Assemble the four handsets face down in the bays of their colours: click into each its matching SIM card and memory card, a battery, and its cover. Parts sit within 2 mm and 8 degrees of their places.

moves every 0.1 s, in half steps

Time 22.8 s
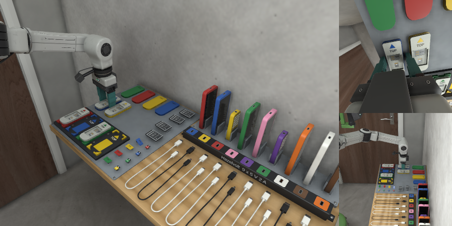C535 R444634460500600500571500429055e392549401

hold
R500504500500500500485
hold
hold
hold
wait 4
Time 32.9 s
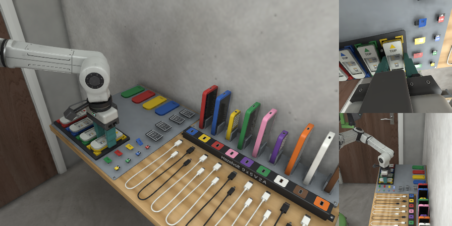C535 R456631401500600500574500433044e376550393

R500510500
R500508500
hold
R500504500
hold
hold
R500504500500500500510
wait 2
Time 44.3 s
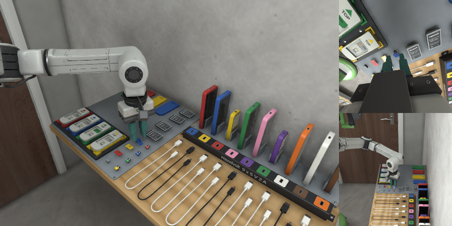C535 R481627403500600500584500554023e398563397

R506510497500462500500
R503508497500464500500
R500504500500476500500e501506496
hold
hold
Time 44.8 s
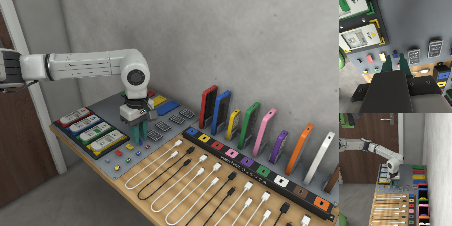C535 R482628403500600500571500570023e399566395

hold
R500506500
R500514500
R500518500
R500516500
R499510499
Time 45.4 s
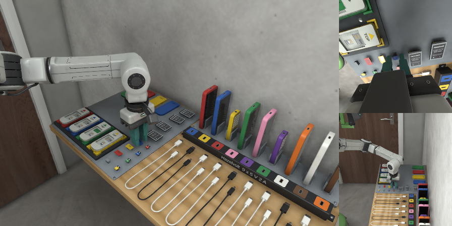C535 R482632403500600500571500570023e399567394

R500506497
hold
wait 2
R500500500500500500490
hold
hold
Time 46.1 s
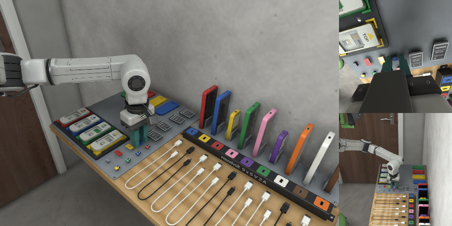C535 R482633403500600500571500570022e399568394

hold
hold
hold
R500496500
R500486500
R497476500
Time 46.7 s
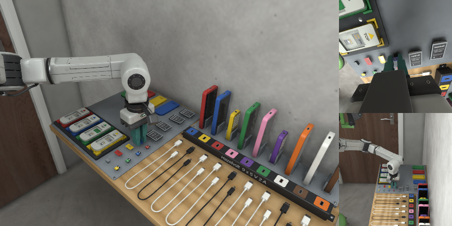C535 R482631403500600500571500570015e399567394

R486466506
R472460514500498500500
R446468525e449476497
R422484535500498500500e428478487
R408494540e421482477
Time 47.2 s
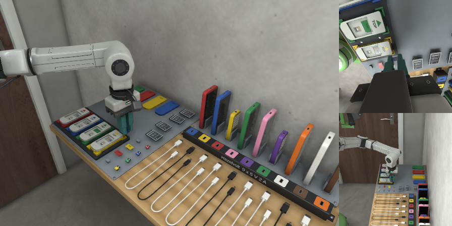C535 R471624408500600500570500571015e389563394

R405498540500498500500e424484471
R405500540500496500500e427484468
R406500542e434484467
R412500539e441484468
R419502535500498500500
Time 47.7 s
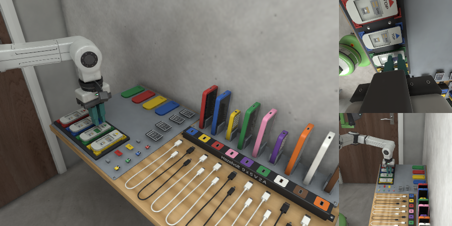C535 R444624419501600500569499572015e370559385

R432508530
R447514524
R467520512499498501500
R483520505
R494512503500498500500
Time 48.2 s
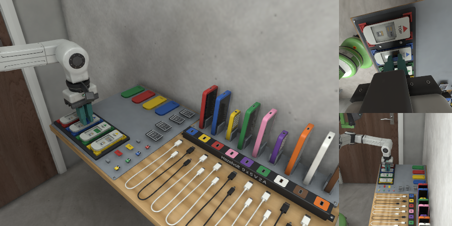C535 R434628423500600499568500574015e365559380

hold
hold
hold
R500500500501500501504
hold
R501498499500500500500
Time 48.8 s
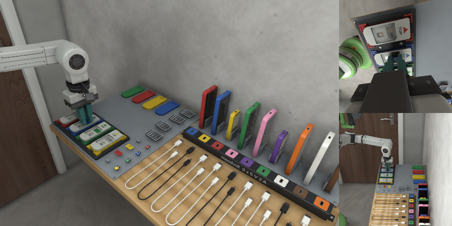C535 R434628424500600500567500574015e364559380

hold
R500500500
hold
hold
hold
R497498497500500500481
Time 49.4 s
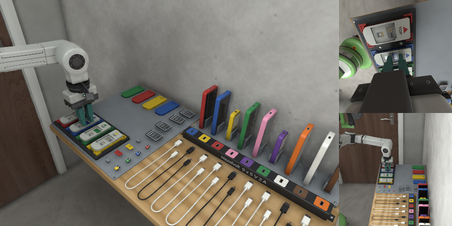C535 R434628424500600500567500574019e364559380

R493498496
hold
hold
R500506500
R500510500
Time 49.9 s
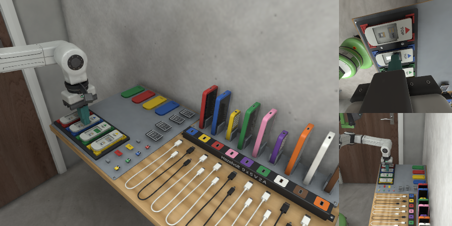C535 R433629423500600500567500574000e364559379

R499508501
R497502503
hold
R500502500
R500508500
R500514500
R500514500500496500500
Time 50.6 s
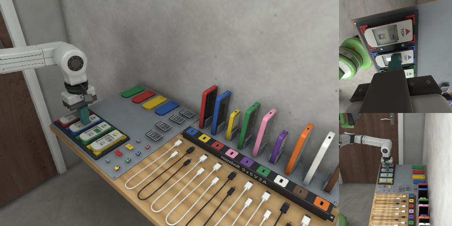C535 R433630424500600500567500574000e364560379

R501514499500490500500e503504500
R501514499500488500500
R501514499500488500500
R501514499500498500500
R501514499500512500500
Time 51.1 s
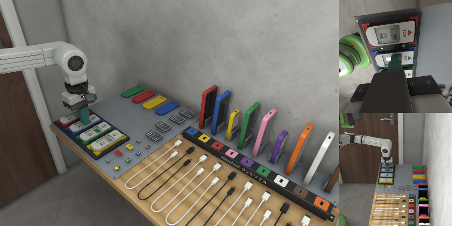C535 R433630424500600500563500577000e364560379

R500514500500518500500
R500514500500518500500
R500508500500512500500
R500504500
hold
hold
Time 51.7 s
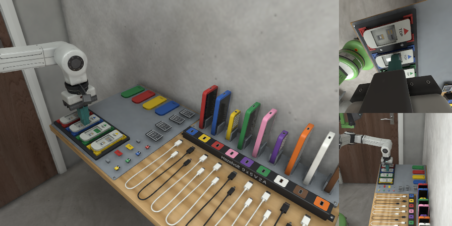C535 R433630424500600500571500571000e364559380

R501486499500502500532
R501470499500504500500
R509470494500516500500
R517482486500528500500e501480513
R530490479500536500500
